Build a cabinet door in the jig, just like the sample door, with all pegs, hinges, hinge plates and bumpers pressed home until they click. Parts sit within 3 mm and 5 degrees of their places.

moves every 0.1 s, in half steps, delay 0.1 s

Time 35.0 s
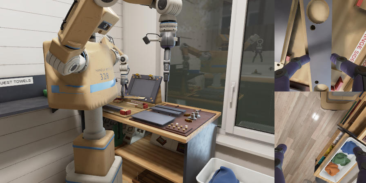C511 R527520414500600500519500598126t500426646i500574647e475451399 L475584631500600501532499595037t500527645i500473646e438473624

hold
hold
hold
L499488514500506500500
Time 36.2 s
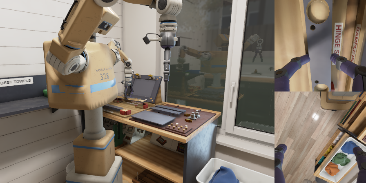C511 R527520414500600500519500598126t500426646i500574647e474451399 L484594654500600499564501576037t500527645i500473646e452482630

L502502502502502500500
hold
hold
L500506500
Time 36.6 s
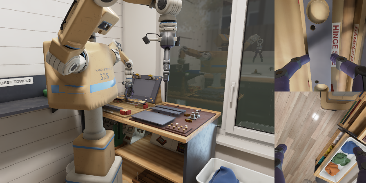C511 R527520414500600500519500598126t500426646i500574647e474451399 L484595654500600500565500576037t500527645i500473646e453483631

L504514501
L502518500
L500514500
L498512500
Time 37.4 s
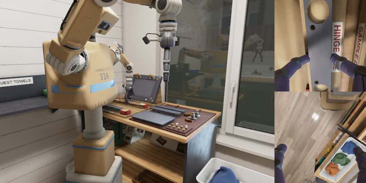C511 R527520414500600500519500598126t500426646i500574647e474451399 L485602654500600500565500576037t500527645i500473646e456487632

Lt500501500i500499500
Lt500503500i500497500
Lt500505500i500495500
Lt500508500i500492500
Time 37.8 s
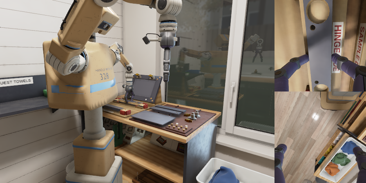C511 R527520414500600500519500598126t500426646i500574647e474451399 L485602654500600500565500576043t500530646i500471646e456488632

Li500491500
hold
L498496498i500498500
Li500501500
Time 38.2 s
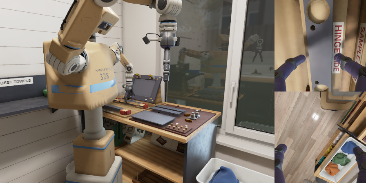C511 R527520414500600500519500598126t500426646i500574647e474451399 L485602654500600500565500576057t500537646i500463646e456488632

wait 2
L496476499
L499458496500502500500
L510452480500504498500
L523460460499508496500
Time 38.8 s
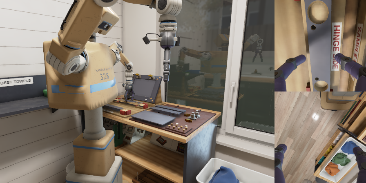C511 R527520414500600500519500598126t500426646i500574647e474451399 L485597654500600500566500575056t500537646i500464646e454484631

L541472431497512493500
L553480407498518491500e494498499
L561484388496520489500
L560488384497522487500
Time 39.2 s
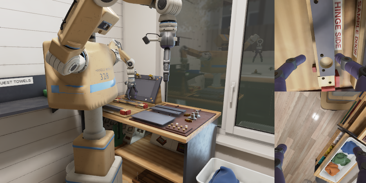C511 R527520414500600500519500598126t500426646i500574647e474451399 L492593641504600499571498570056t500537646i500464646e453482630

L556490383494520489500
L553492378494522489500
L548494379494522489500
L546494379494520489500
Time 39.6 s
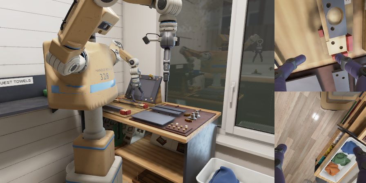C511 R527520414500600500519500598126t500426646i500574647e474451399 L506591615512599495582493557056t500537646i500464646e459487632

L545494377492520490500
L540494378492520490500
L539496375492522490500
L537496375492522490500
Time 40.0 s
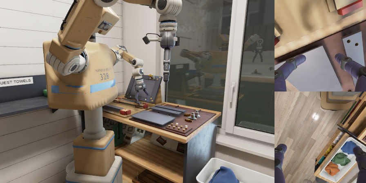C511 R527520414500600500519500598126t500426646i500574647e474451399 L516590589518598488589489545056t500537646i500464646e472499633

L535496375492520490500
L533496374492520490500e604594455
L532498372492520490500e609580439
L528498371491520492500e610554427
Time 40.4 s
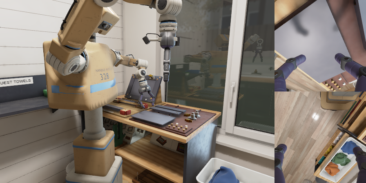C511 R527520414500600500519500598126t500426646i500574647e474451399 L523590564522595479593485532056t500537646i500464646e492518625

L524498368491520492500e609526419
L521496372491520492500e600504413
L519498373491520492500e590494413
L515498370490520492500e577498408
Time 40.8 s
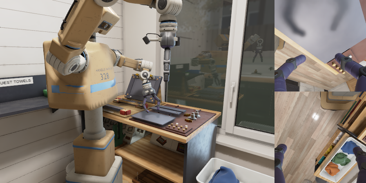C511 R527520414500600500519500598126t500426646i500574647e474451399 L529590537523593471596482520056t500537646i500464646e513520607

L513500370489520494500e563508405
L511500371489520494500
L507500373489518494500
L503500370489518494500
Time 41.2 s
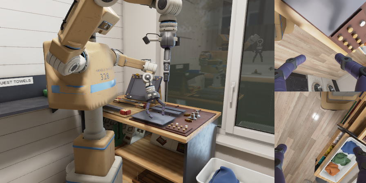C511 R527520414500600500519500598126t500426646i500574647e474451399 L532591514523590462597479509056t500537646i500464646e522522593

L500502377489518496500
L497504389488516497500
L496508415490512498500
L496508444493508496500
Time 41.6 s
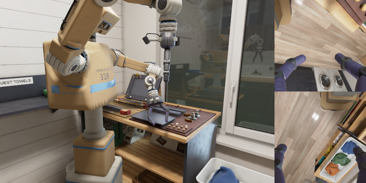C511 R527520414500600500519500598126t500426646i500574647e474451399 L532592489520586454597476498056t500537646i500464646e527527574

L495504474
L497500493
hold
hold
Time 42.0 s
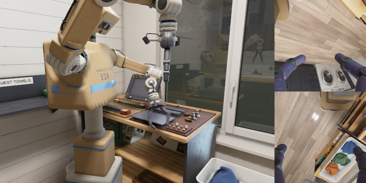C511 R527520414500600500519500598126t500426646i500574647e474451399 L532593481520585451597475495056t500537646i500464646e527530569

hold
hold
L497496503
hold
hold
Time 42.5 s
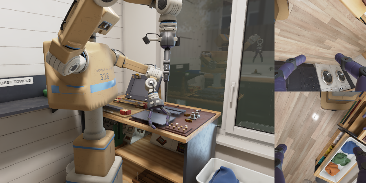C511 R527520414500600500519500598126t500426646i500574647e474451399 L532593481520585450597475495056t500537646i500464646e527530569

hold
B500500503
B499500512
B499500525
B498500539
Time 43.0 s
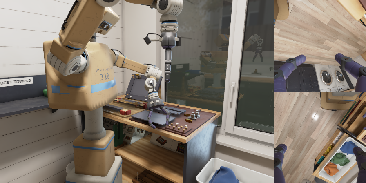C511 R529520417500600500516500599126t500426646i500574647e477451400 L532593484521585451597475499056t500537646i500464646e524530572

B498500551
B497499562
B497499569
B496500575
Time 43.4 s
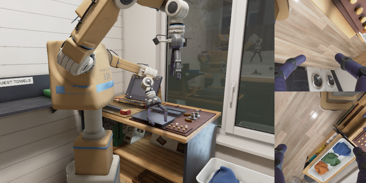C511 R539520430500600500502500600126t500426646i500574647e487451405 L532593498528585455596475512056t500537646i500464646e514530582

B496500579
B497499579
B497499579
B497500573
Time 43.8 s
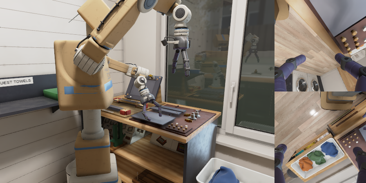C511 R549520457500600500477500597126t500426646i500574647e508451421 L526593521538585463590475536056t500537646i500464646e485530598

L498498500 B497500566
B497500557
B498500547
B498500534
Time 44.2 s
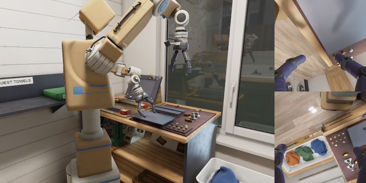C511 R553520476500600500461500592126t500426646i500574647e517451434 L519593535544585470583475550056t500537646i500464646e466530605

B499500519
B500500510
B504502515
B508505529
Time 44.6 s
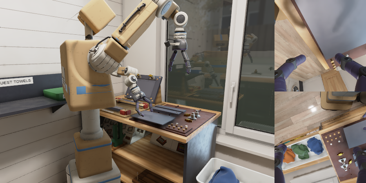C511 R553520480500600500458500591126t500426646i500574647e519451437 L517593538545585472581475554056t500537646i500464646e461530606

B513508545
B516510558
B518511566
B520512571
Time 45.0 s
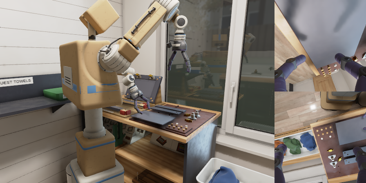C511 R558520507500600500443500582126t500426646i500574647e532451458 L513593558549585479571475566056t500537646i500464646e446530615

B520512571
B518512568
B515510557
L497496497500500500500 B512508544
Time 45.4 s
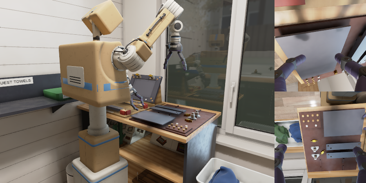C511 R558520537500600499429500570126t500426646i500574647e541451484 L504593578552585489557475578056t500537646i500464646e428530622

B508505529
hold
hold
hold
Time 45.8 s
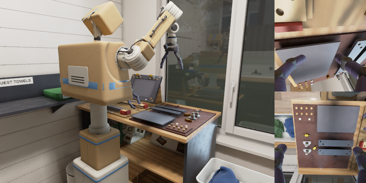C511 R556520544500600500425500567126t500426646i500574647e543451491 L500593583553585491553475581056t500537646i500464646e422530623

hold
hold
hold
hold
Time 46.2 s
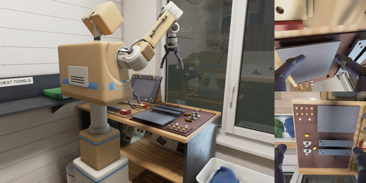C511 R556520544500600500425500567126t500426646i500574647e542451491 L501593583552585491553475581056t500537646i500464646e422530623

hold
R501504494498510502500t500508500i500492500 L498492498t500502500i500498500
R508516491495522505500t500512500i500488500e497504514 L498486500500500502500
R513540488492534510500t500511500i500489500e507514514 L498484500499502504500
R515564485491546512500t500508499i500490499e524526511 L498484498498504508500
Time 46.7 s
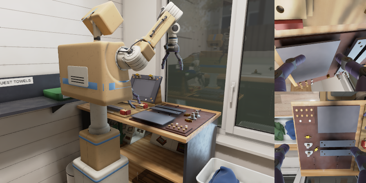C511 R558522543497600497432500574112t500435646i500564647e543452492 L501592583552585491554476581059t500538646i500462646e423528624

R514586483490554516500t500506500i500489500e543544507 L498488498498504510500
R513594478490556518500t500505500i500489500e557558500 L498492498499504512500
R511600478492560519500t500506500i500488500e568572490 L497498497499504514500
R509600477496560520500t500507500i500489500e570580478 L497502497498506518500
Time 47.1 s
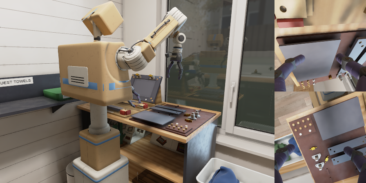C511 R560538540485599493460500592094t500443646i500553647e550459492 L500590583547588489557480580060t500539646i500462646e426526623

R505602477498560520500t500508500i500489500 L497508497496506520500
R501602476500558520500t500508500i500495500 L497510497496506518500e529478490
R499606477502560521500t500508500i500495500 L496512499497504516500e527480489
R497606477504560521500t500508500 L494510499497504516500e527482487
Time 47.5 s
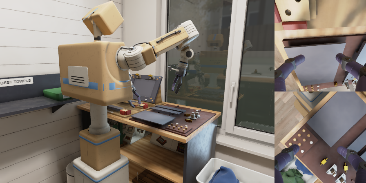C511 R561562536468595501506501600071t500453646i500541647e566481482 L500593583534593485563490577060t500539646i500462646e433521621

R493608476506560520500t500497500i500498500 L494512499497502516500e526492485
R489608475508558518500t500506500i500486498 L496512499497502512500e523492487
R487602477511554517500t500504500i500499500 L496514499498502510500e517502487
R484592478511550515500t500510499i500490498 L496512499498502508500e515502489
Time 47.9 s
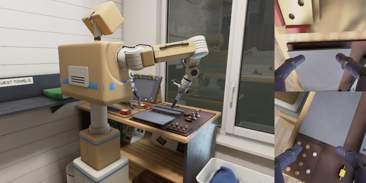C511 R560582532460590517541501591064t500456646i500536647e571495471 L500595582525595483564497577060t500539646i500462646e436520619

R487570485510536508500t500501500i500506501 L496512499
R490550490507524506500 L496508499
R493524496t500498500i500507501 L496504501
hold
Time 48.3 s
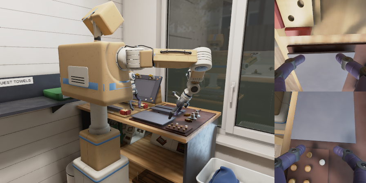C511 R558598529459585534565501576058t500462646i500536647e572508460 L499598582521596482565500576060t500539646i500462646e438521618

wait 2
R498496500
hold
R495502503503500503500 L498504498
R492512507509500508500 L503520497500502500500
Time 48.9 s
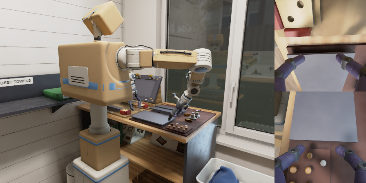C511 R558599529460585534565500576060t500462646i500538647e572508459 L499598582521596482565500576060t500539646i500462646e438521617

R490526508512502511500 L505532497
R491536506510502510500 L502538498
R491534504507500506500 L500530498502500500500
R491520504 L503514495
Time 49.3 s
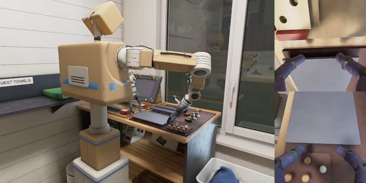C511 R557604531454580540566500576060t500461646i500538647e572513460 L501605582520596482566500575060t500539646i500462646e439524616

R491506506 L506502493
R488500508 L506498491
R489498506
Lt500500501
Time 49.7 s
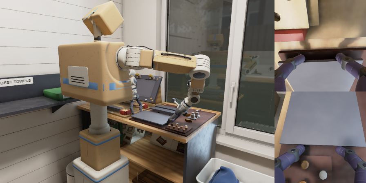C511 R556607532454579541566499575060t500462646i500538647e571515461 L502607581520596483565500576060t500539645i500462646e441525614

Li500500501
L501496494
hold
R491482506 L501484496
R488460510 L498462502
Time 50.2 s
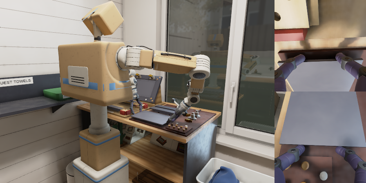C511 R556607532454579541566499575060t500461646i500538647e571515461 L502607581520596483565500576060t500539646i500462647e441525614

R477446524 L486446516
R460444543t500500501 L468444534
R446452562 L454454552
R437464573e502492556 L446466562e442470543
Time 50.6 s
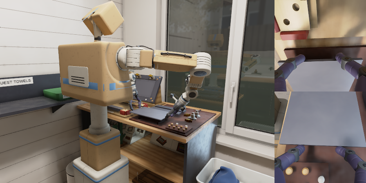C511 R552599536454579541566499575060t500461646i500538647e572512461 L499599585520597483565499576060t500539646i500462647e437520618

R435476574i500501500e501496564 L445476564e438464540
R433482576 L443482566
R433486574 L443488564t500499499
R433488576t500500499 L443490566i500499499
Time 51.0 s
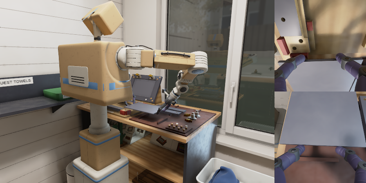C511 R541594550454579540566499576060t500461647i500538646e572511472 L487594599520596483565500576060t500539646i500462647e424515627

R433492576 L443492567
R433494576 L443492567
R433494574e475508579 L443494566
R435496574e470504584 L445496564
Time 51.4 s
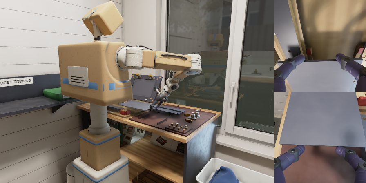C511 R529594564454579540565500576060t500462646i500538646e569514486 L475593614520596483565500576060t500538646i500462646e410513631

R435496574 L445498566
R433496576 L443498567t500500501i500500501
R433496576t500500501 L443496566
R433498576 L445498566
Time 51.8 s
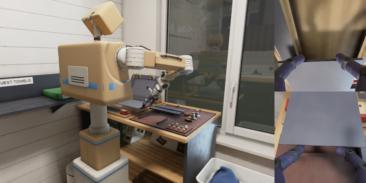C511 R517594579454579540565500576060t500461646i500538646e563515501 L463594628520596482565500576060t500538646i500462646e398512633

R435498574i500501501 L445498566
R435498574e435506574 L445498566
R435498574e429510573 L445500566
R435496572e423520565 L448500562
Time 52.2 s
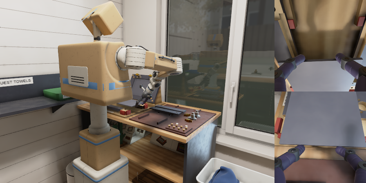C511 R504595596454579540565500576060t500462646i500538647e549517519 L449594645520596482565500576060t500538646i500462647e389510633

R441496565e420528557 L453498555
R450496553 L462496545t500501500
R464496533 L478496526
R481496514 L494496507
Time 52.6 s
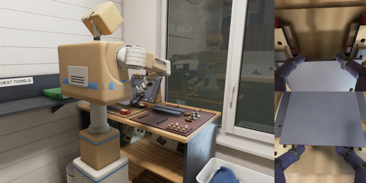C511 R495595607454579540565500576060t500462646i500538647e538521527 L440595656520596482565500576060t500539646i500462647e389509633

R491494504t500499500i500501500 L503494497
hold
Rt500499499
Lt500500499
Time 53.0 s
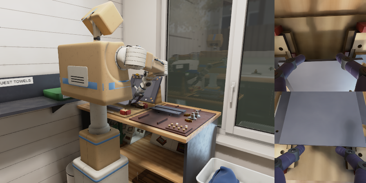C511 R493595609454579540566499576060t500461646i500538647e536521528 L439595658520596483565500576060t500539646i500462647e389509633

R494496499502500502500 L506498491
R495500497499500504500 L506500489498500502500t500499499
R495504495497500505500i500502500 L508504490495500503500
R495506495497498505500t500500501 L508506490495502503500i500499499
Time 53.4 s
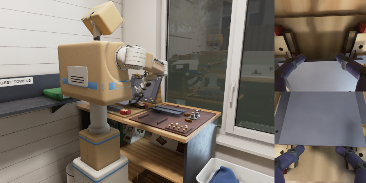C511 R493596609453579540566501575060t500461645i500538647e536522528 L439596657518596481565502576060t500539645i500462647e391510633

R495508497497498505500 L506508489496502501500
R495508497 L504506489t500500501
R493506496 L504506489498500500500i500499500
R495506497 L506506491
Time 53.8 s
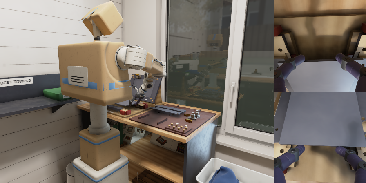C511 R493599608451579538565504576060t500462646i500538646e534523529 L439598657517596479565505576060t500539646i500462646e393511633

R494506499 L506506491i500499501
R494506499 L506506491
R496504501 L506504493
R498500502 L509500494
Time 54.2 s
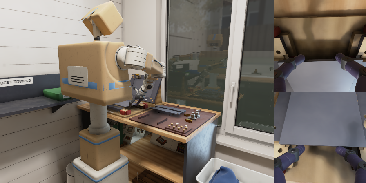C511 R493601608451579538565504576060t500462646i500538646e533524529 L439601657517596479565505576060t500538646i500462647e394512633

R498498502 L509498494
R496498499504500499500i500501501 L508500493503502497500
R494500499507500497500 L506500491505502495500
R494500499507500495500i500502501 L504500489505502495500
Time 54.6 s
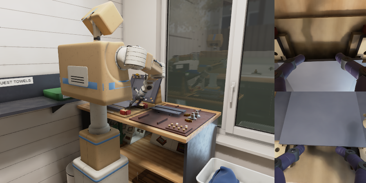C511 R494602609452579539565503576060t500461646i500538646e532525529 L440601658518596481565503576060t500538646i500462647e394512633

R492500498 L504502491503500495500
R492498498501500496500 L504508491499500494500
R492498498 L504508491i500501500
R490496500 L502502492i500501500
